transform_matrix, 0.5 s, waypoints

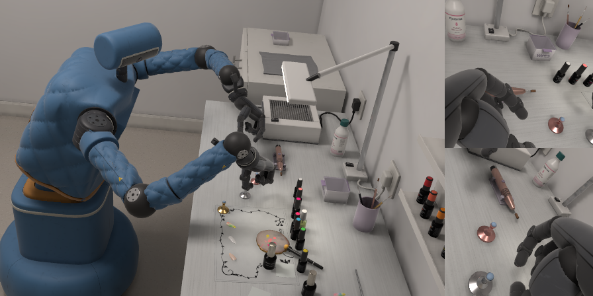R 698 -374 52, 3 3 -100, 74 67 4, 9, tips 17 29 108, 25 64 109, 6 44 75, -13 40 67. L 677 -168 95, -13 -74 -66, -97 -3 23, 16, tips 17 -24 123, 26 -69 125, 6 -44 75, -13 -40 67. Camera 562 -1590 941, 2 85 -53, 100 3 9
right matrix: -0.669 0.743 0.025 0.698 0.743 0.668 0.032 -0.374 0.007 0.041 -0.999 0.052; gripper: 0.009; thumb: 0.017 0.029 0.108; index: 0.025 0.064 0.109; middle: 0.006 0.044 0.075; ring: -0.013 0.040 0.067
left matrix: 0.190 -0.973 -0.131 0.677 -0.677 -0.033 -0.735 -0.168 0.711 0.228 -0.665 0.095; gripper: 0.016; thumb: 0.017 -0.024 0.123; index: 0.026 -0.069 0.125; middle: 0.006 -0.044 0.075; ring: -0.013 -0.040 0.067

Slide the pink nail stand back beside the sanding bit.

right matrix: -0.788 0.615 0.020 0.713 0.615 0.787 0.044 -0.297 0.011 0.047 -0.999 0.058; gripper: 0.008; thumb: 0.018 0.029 0.107
left matrix: 0.188 -0.973 -0.131 0.677 -0.681 -0.033 -0.731 -0.168 0.707 0.227 -0.669 0.096; gripper: 0.017; thumb: 0.016 -0.024 0.123; index: 0.025 -0.069 0.125
